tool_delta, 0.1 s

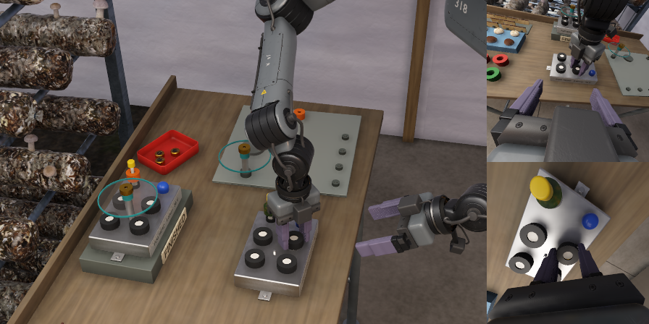R 56 1053 1100, 0 100 1, 90 0 44, 39. L 194 949 1006, -81 50 30, 35 0 94, 94. Base. Camera 1111, -3 61 79, 100 5 0

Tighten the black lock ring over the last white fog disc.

R499500499500500555490 L500500500 B500500500
